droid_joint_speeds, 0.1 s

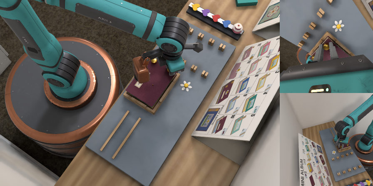R joints 7 -9 116 0 73 144, 550 -58 95, 0 0 -100, 49 -87 0, 20. Base. Camera 584 -568 1140, -11 36 -93, 98 17 -5

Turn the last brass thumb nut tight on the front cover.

[0.00, 0.00, 0.00, 0.00, -0.02, 0.12, 0.68, 0.000, 0.000, 0.00]
